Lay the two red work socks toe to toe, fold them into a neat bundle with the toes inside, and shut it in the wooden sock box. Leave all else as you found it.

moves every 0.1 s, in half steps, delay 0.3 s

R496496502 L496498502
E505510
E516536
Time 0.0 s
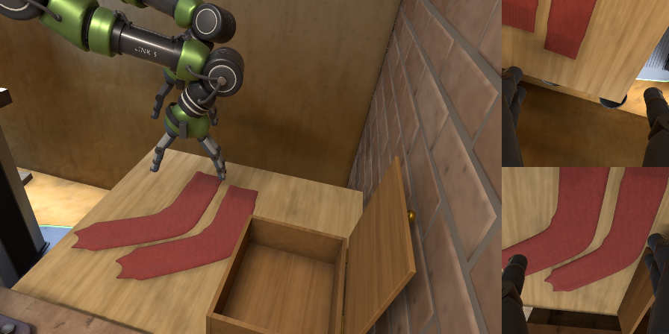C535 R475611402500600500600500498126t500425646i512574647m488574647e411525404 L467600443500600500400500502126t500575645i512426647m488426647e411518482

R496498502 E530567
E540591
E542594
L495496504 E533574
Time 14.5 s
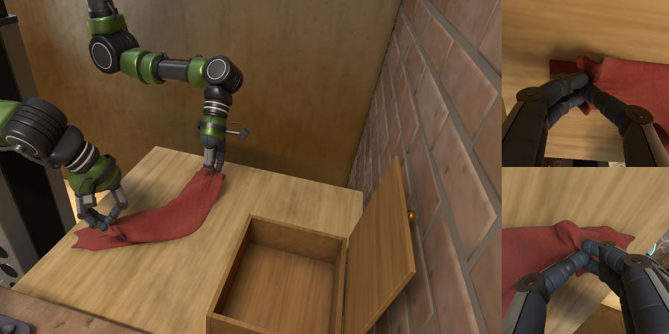C535 R435630378500600500405500468000t500495645i512505647m488504647e336573398 L485631430500600500475500403000t500503644i512494647m488493647e413577486

R477538517 L479538516
R487520509 L487522509
L495506503500500500500
hold
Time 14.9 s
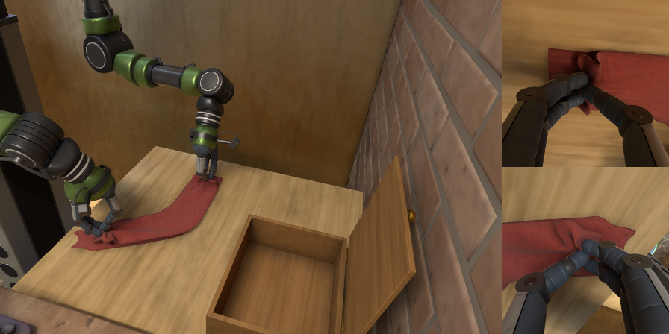C535 R430639382500600500405500469000t500495645i512505647m488504647e330570397 L480640434500600500475500403000t500503644i512494647m488493647e408578489

hold
L498500501
hold
R500500500 L500502500
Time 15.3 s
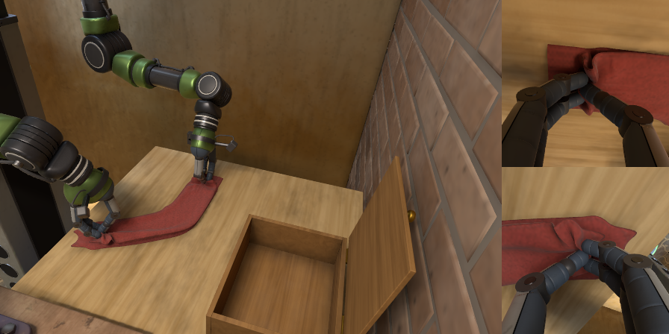C535 R429641383500600500405500469000t500495645i512505647m488504647e329570397 L480641434500600500474500403000t500503644i512494647m488493647e407578489

R500502500
hold
hold
hold
hold
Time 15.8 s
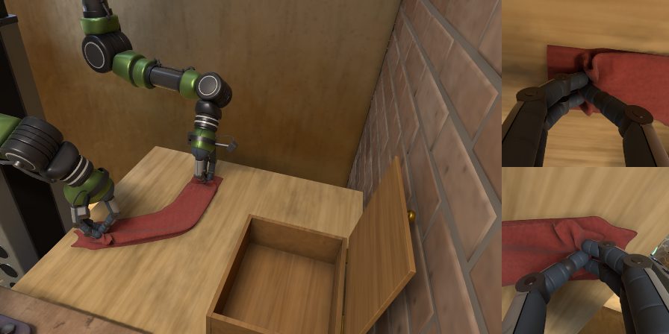C535 R429641383500600500405500469000t500495645i512505647m488504647e329570397 L480642434500600500474500403000t500503644i512494647m488493647e407578489

Rt500520487i500483490m500484490 Lt500481488i500517491m500517491
Rt500500496i500502497m500503497 L499500503t500502497i500498497m500499497
Rt500481501i500519500m500515500 Lt500519501i500483500m500483500
Rt500477502i500522501m500523501 Lt500525502i500481501m500481501
Rt500478502i500521501m500521501 Lt500524502i500480501m500481501
Rt500490500i500510500m500512500 Lt500511500i500490500m500491500
Rt500498500i500503500m500504500 Lt500503500i500496500
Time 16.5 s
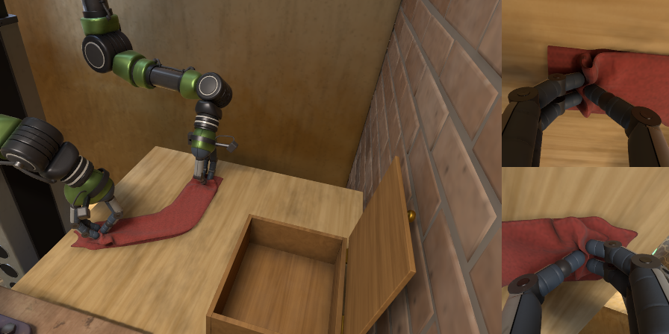C535 R429641383500600500405500469010t500486644i512514646m488512646e329570397 L480642434500600500474500403010t500513644i512486646m488485646e407578489

Lt500499500
Rt500502500i500498500m500499500 L498498501t500498500i500501500m500501500
Rt500506499i500495499m500495499 L499498503t500494498i500505499m500505499
R496498500t500508498i500494499m500493499 L499498507t500490497i500508498m500508498
R493498499t500505499m500495499 L501498511t500494499i500506499m500506499
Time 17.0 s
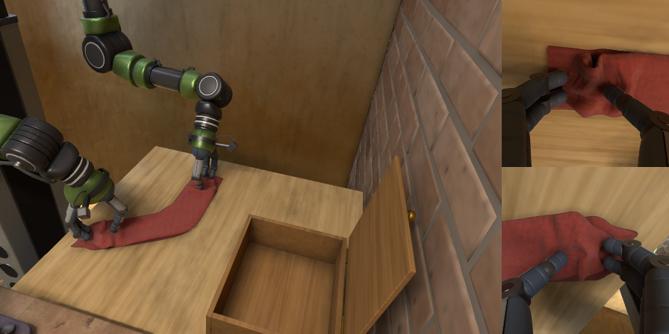C535 R429641383500600500405500469038t500472645i512527647m488527646e329570397 L480642434500600500474500403039t500528645i512473646m488473646e407578489

R490498499t500495501i500503501m500504501 L501500515t500498500i500502500m500502500
R489500497i500505501 L503500519t500501501
R489500497t500495501 L503500519t500506502i500495502m500495502
R490500499 L503498519t500507501i500494501m500494501
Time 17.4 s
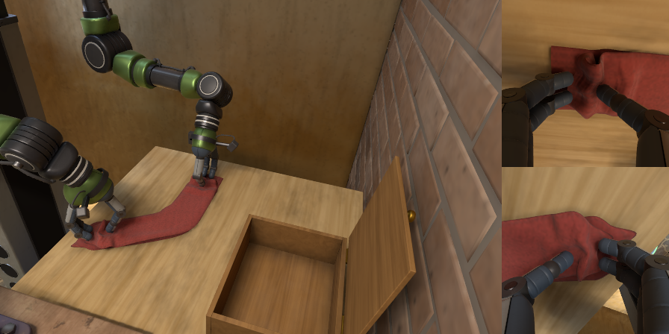C535 R428641382500600500405500469026t500478644i512522646m488522646e329570397 L480641436500600500474500403024t500521643i512479645m488479645e407578490

R492498498 L502498517t500506501m500495501
R492498498 L501496515
R495502498 L503472519
R496508500 L505438525
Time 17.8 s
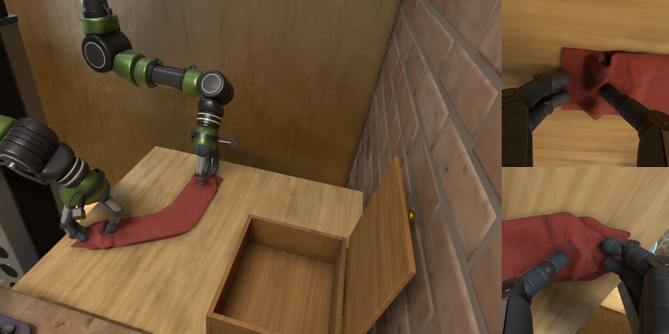C535 R427641382500600500405500469037t500472645i512527647m488527647e328569398 L481642439500600500474500403035t500526645i512475647m488475646e407578490

R498510501 L511420544
R498510501 L515424565
R498508501 L514448559
L509472536
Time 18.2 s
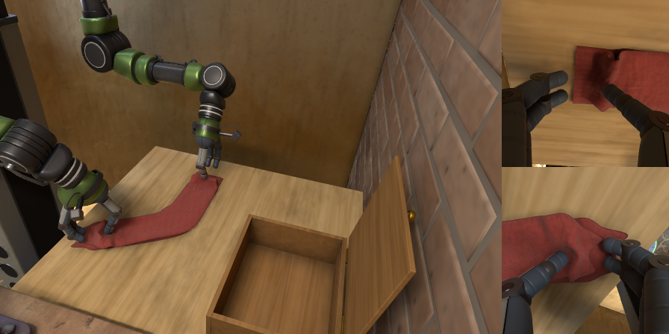C535 R426642382500600500405500469037t500472645i512527647m488527647e328569399 L482636442500600500474500403038t500528645i512473646m488473647e406578491

hold
hold
Rt500499501 L500500500
hold
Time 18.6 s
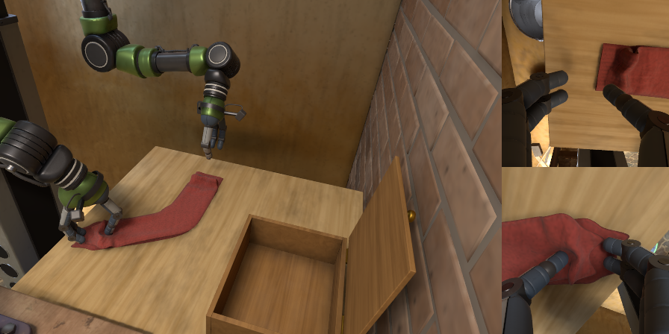C535 R426643382500600500405500469037t500473645i512527647m488527647e328569399 L484627450500600500474500403038t500528645i512473646m488473647e406578492

hold
R498506501t500505500i500495500m500495500
R501506502
R505506504t500505500i500495500m500495500
R506506503t500505500i500495500m500495500
R509506504t500505500i500495500m500495500
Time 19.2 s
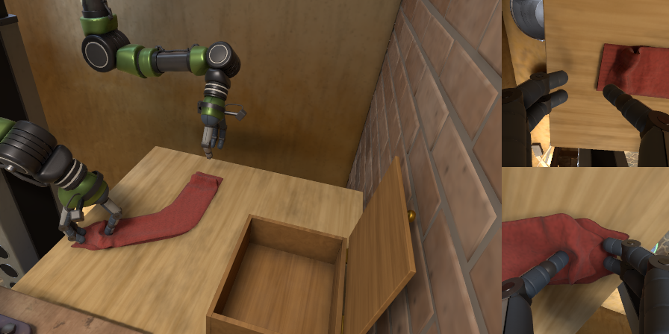C535 R426643382501600500405501469036t500473646i512526647m488526647e328569399 L484627451500600500474500403038t500528645i512473646m488473647e406578492

R512506505t500504500i500495500m500495500
R512506505t500504500i500495500m500495500
R512506505t500503501i500496500m500495500
R509504504t500503501i500496500m500495500
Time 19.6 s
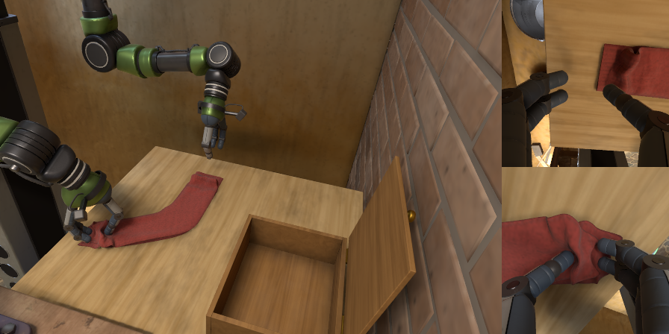C535 R428643382501600500405501469024t500479645i512520646m488520647e329569398 L484627451500600500474500403038t500528645i512473646m488473647e406578492

R509504504t500502501i500496500m500495500
R506504503t500503501i500496500m500494500
R506504503t500502501i500496500m500494500
Rt500502501i500496500m500494499
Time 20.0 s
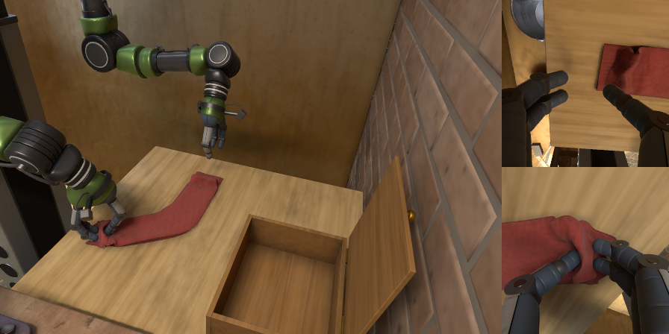C535 R430643383500600500405500469011t500487644i512516646m488515647e330570396 L484627451500600500474500403038t500528645i512473646m488473647e406578492

Rt500503501i500496500m500494499
Rt500503501i500495500m500493499
Rt500504500i500495500
Rt500499500i500494500m500498499
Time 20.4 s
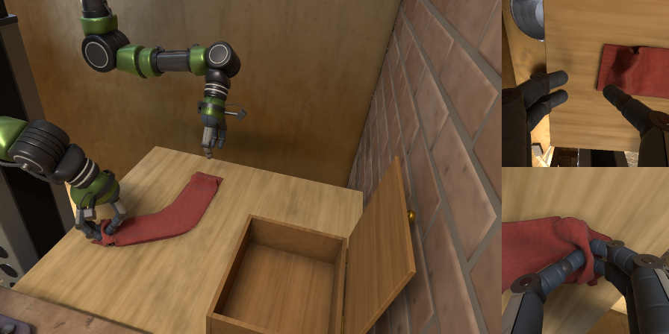C535 R431643383500600500405500469002t500491645i512512646m488510647e331571395 L484627451500600500474500403038t500528645i512473646m488473647e406578492

Ri500493499
Rt500511495i500490496m500488495
Rt500523488i500483491m500479490
Rt500530481i500477487m500473486
R504486503500496500500i500477487
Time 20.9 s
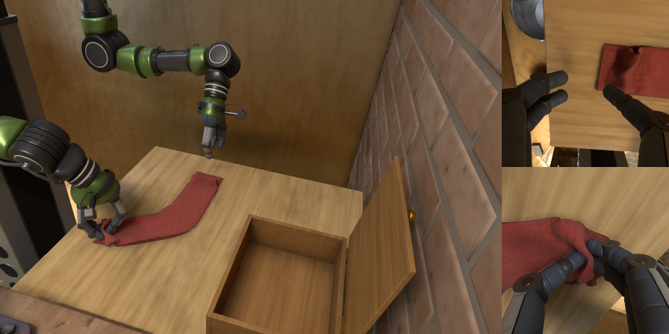C535 R431642383500600500405500469001t500491646i512508648m488510648e332571395 L484627451500600500474500403038t500528645i512473646m488473647e406578492

R512460505500490500500
R531434510500484500500
R548424517500482500500
R570428523500480500500
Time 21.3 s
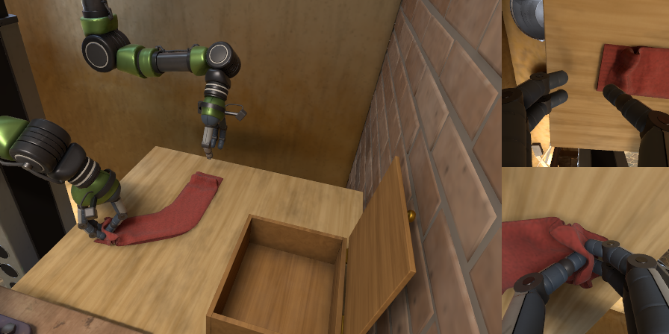C535 R432642384500600500405500468000t500493645i512508647m488507647e332571395 L484627451500600500474500403038t500528645i512473646m488473647e406578492

R585438531500480500500
R598452537500480500500
R602468544500480500500
R594488560500480500500
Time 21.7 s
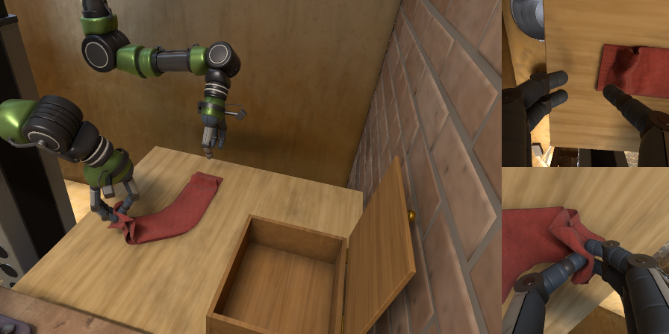C535 R441630386500600500409500458000t500494645i512508647m488507647e337573393 L484627451500600500474500403038t500528645i512473646m488473647e406578492

R582506571500478500500
R566524575500478500500
R554536569502480499500
R541544555502482499500
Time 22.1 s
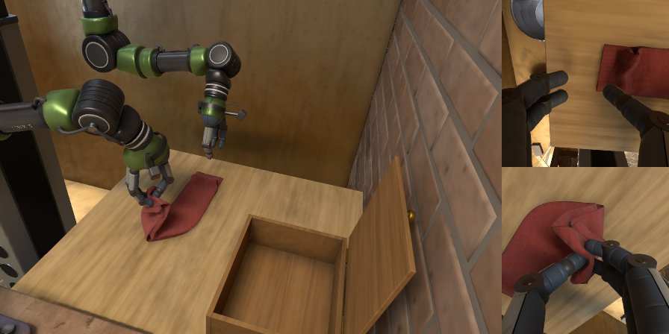C535 R458625394500600500415500448000t500494645i512508647m488507647e355578388 L484627450500600500474500403038t500528645i512473646m488473647e406578492

R529548541502484499500
R519548526502486499500
R512546518502488499500
R506534511502490499500
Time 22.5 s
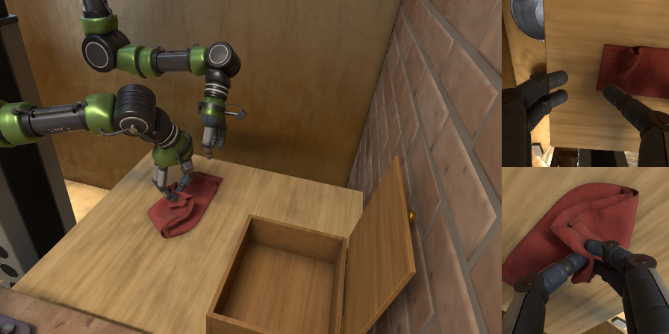C535 R467631406500600500422499438000t500494645i512508647m488507647e367579388 L484627451500600500474500403038t500528645i512473646m488473647e406578492

hold
hold
hold
hold
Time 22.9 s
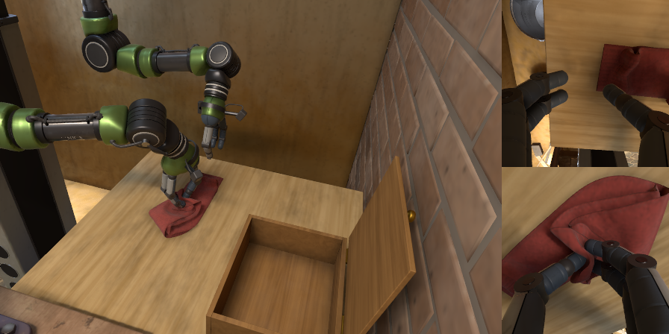C535 R470639409500600500426500433000t500494645i512508647m488507647e371579388 L484627451500600500474500403038t500528645i512473646m488473647e406578492

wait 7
Rt500527483i500479488m500477487
Rt500515490i500488493m500487492
Rt500497498i500503498m500504498
Rt500486501i500512500m500513500
Rt500484502i500513501m500514501
Rt500487502m500512501
Rt500495501i500504501m500505500
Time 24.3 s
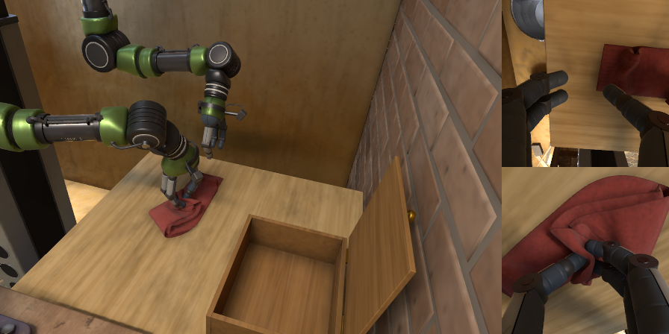C535 R470639409500600500426500432000t500493643i512508645m488507646e371578388 L484627451500600500474500403038t500528645i512473646m488473647e406578492

Rm500501500
Rt500501500m500499500
R497498499
hold
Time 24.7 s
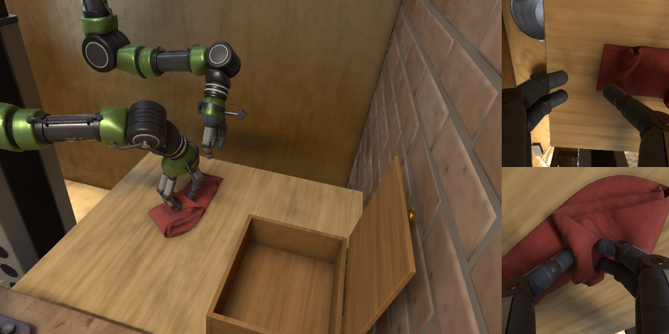C535 R470639409500600500426500432025t500478645i512520646m488521646e371579388 L484627451500600500474500403038t500528645i512473646m488473647e406578492

R496500497
R494500497
R492500493
R491498491
R489498492
R488498491
R488500491
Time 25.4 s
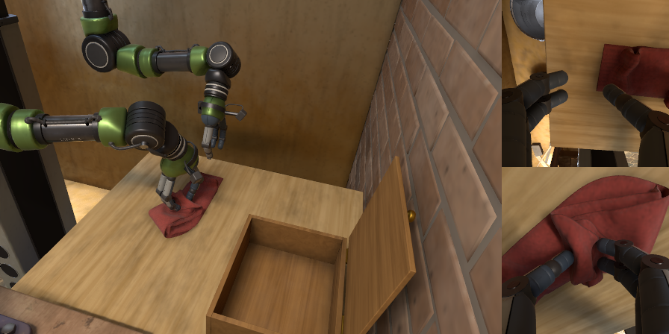C535 R469639408500600500426500432024t500479645i512520647m488520646e370579388 L484627451500600500474500403038t500528645i512473646m488473647e406578492

R488500491
R489500492
R490498494
R493498495
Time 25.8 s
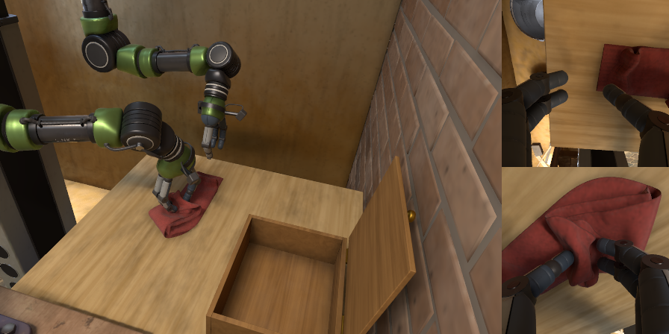C535 R467639407500600500426500432024t500479645i512520647m488520646e368579388 L484627451500600500474500403038t500528645i512473646m488473647e406578492

R494488497 L496506493
R496458497 L490530469
R493426492 L483554443
R486408474499500498500 L478570427
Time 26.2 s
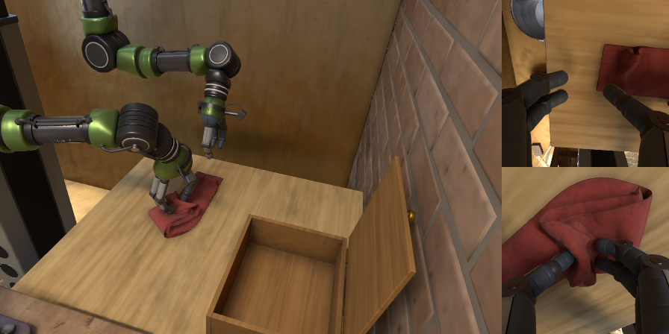C535 R466639405500600501426500432024t500479645i512520647m488520646e367579388 L484627451500600500474500403038t500528645i512473646m488473647e406578492

R474416448498498496500 L479570432
R460438419497496495500 L484558454
R451460399497494495500 L490544478
R445474387497494495500
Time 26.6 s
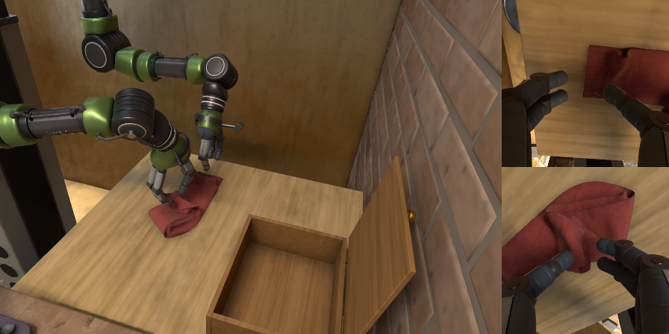C535 R465629404500600500426501432024t500479645i512520647m488520646e366579388 L482635443500600500474500403038t500528645i512473646m488473647e406578491

R443480383496494493500
R443482383496494493500
R445482384496494493500
R447482383496494493500
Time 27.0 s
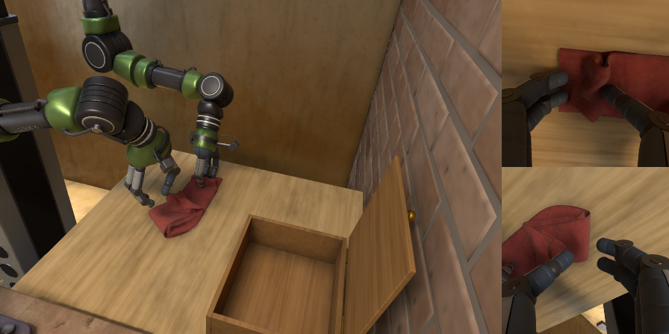C535 R458620388504600499428502430024t500479645i512520647m488520646e359578389 L481643437500600500474500403037t500527645i512473646m488473647e407578490

R451484394497494495500 Lt500502501
R465488428
R483494466497498499500
R495498491
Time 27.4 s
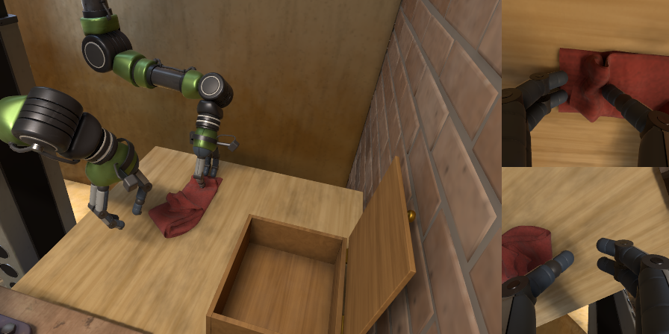C535 R449617368509600498431505428024t500479645i512520647m488520646e355577394 L481643437500600500474500403037t500527645i512473646m488473647e407578490

hold
Lt500503501
L498508501t500497501i500505500m500505500
L497508499
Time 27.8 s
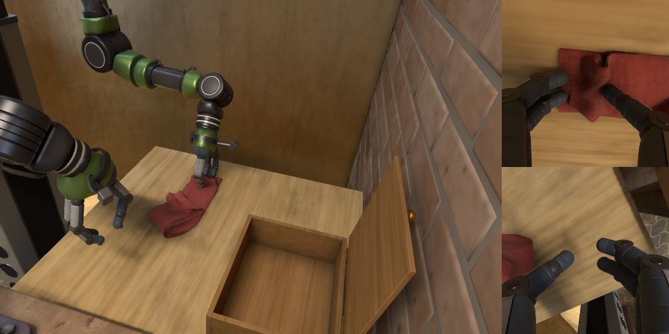C535 R444616359510599498432505426024t500479645i512520647m488520646e357578395 L481643437500600500474500403037t500527645i512473646m488473647e407578490

L496508497t500496500m500505500
L497508495t500495500i500504500m500505500
L496508493i500504500m500505500
L494506489t500496500i500504500
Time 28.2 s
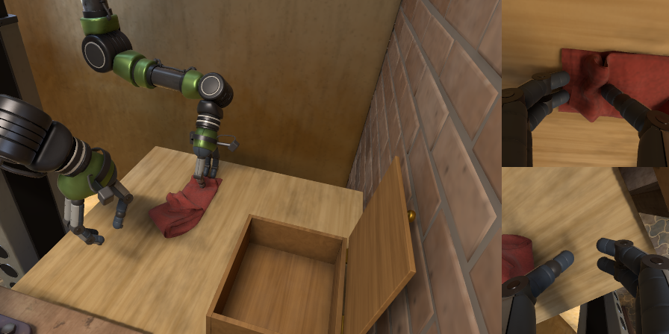C535 R444616359510599497432505426024t500479645i512520647m488520646e357578395 L481643437500600499474499403032t500525645i512476646m488476646e407578490

L494506489t500496500i500504500m500504500
L493506488t500497501i500504500m500504500
L494506489t500498501i500504500m500504500
L494506489t500498501i500504500m500504500
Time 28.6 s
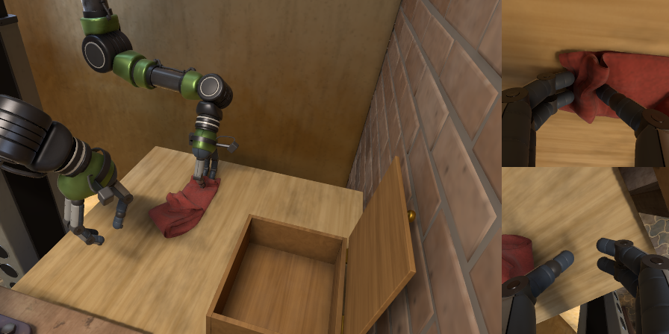C535 R444616359510599497432505426024t500479645i512520647m488520646e357578395 L480643435500600499474500403022t500520645i512480646m488481646e407578489

L495506491t500498501i500504500m500504500
L495506491t500498501i500504500m500504500
Lt500498501i500504500m500504500
Lt500498501i500504500m500504500
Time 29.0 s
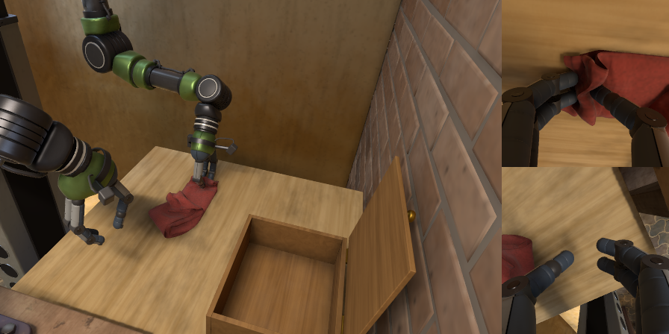C535 R444616359510599497432505426024t500479645i512520647m488520646e357578395 L480643433500600500474500403011t500513644i512484646m488485646e408578489

L496506500t500498501i500504500m500504500
Lt500498501i500505500m500505500
Lt500497501i500506500
Lt500494497i500507497m500507497
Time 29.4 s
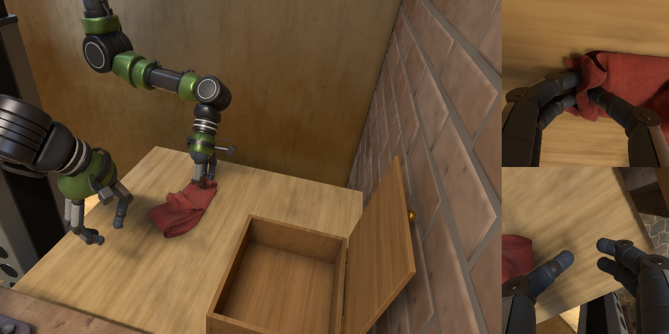C535 R444616359510599497432505426024t500479645i512520647m488520646e357578395 L479643432500600500475500403005t500509644i512487647m488488647e408578489

Lt500482491i500517493m500517493
Lt500473483i500525488m500525488
Lt500472482i500525487m500525487
L496504502
L494482494500506500500t500474484i500524488m500524488
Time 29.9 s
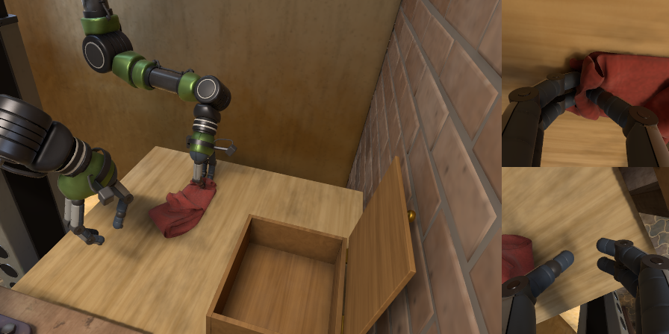C535 R444616359510599497432505426024t500479645i512520647m488520646e357578395 L479643432500600500474500403001t500507645i512488647m488489647e408578489

L491454484500514500500
R498498501 L488428466500522500500t500475484
L485418447500526500500
L479422425500528500500
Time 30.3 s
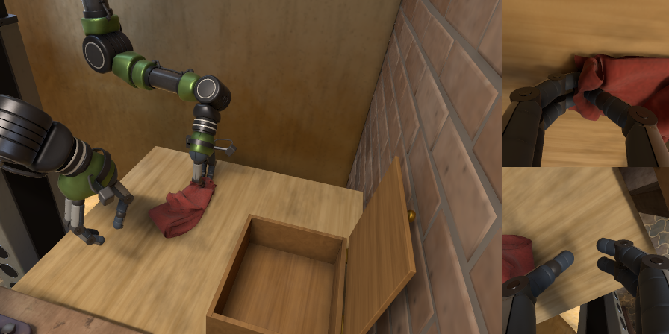C535 R445616359510599497432505426024t500479645i512520647m488520646e357578395 L479642431500600500473500404000t500505643i512489646m488490646e408578489

L474434407500528500500
L466450396499528503500
L456468392499530503500
L447494399499534503500
